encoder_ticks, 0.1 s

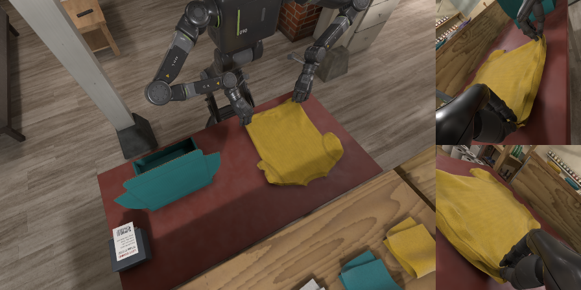R joints 53 54 -102 137 -3 -73 87, 310 -138 40, 13 3 -99, 96 23 13, 0, tips 15 39 125, 21 50 125, 4 48 126, -13 47 122, -27 49 109. L joints 52 66 -93 131 25 -34 39, 311 141 43, 8 -10 -99, -64 76 -13, 0, tips 14 -40 125, 21 -51 126, 2 -49 125, -13 -47 121, -28 -49 109. Torso joints 339. Base. Camera 822 -502 932, -45 18 -88, 44 89 -5
2648,2666,887,3610,2016,1214,3043,0,15,39,125,21,50,125,4,48,126,-13,47,122,-27,49,109,2640,2797,995,3534,2333,1665,2487,0,14,-40,125,21,-51,126,2,-49,125,-13,-47,121,-28,-49,109,339,0,0,2048

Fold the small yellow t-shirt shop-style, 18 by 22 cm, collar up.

2620,2661,876,3616,2003,1198,3048,0,20,75,106,19,28,115,5,37,119,-13,47,122,-28,50,109,2625,2795,976,3543,2323,1653,2465,0,20,-77,105,19,-28,115,4,-40,120,-13,-47,121,-28,-49,109,339,0,0,2048
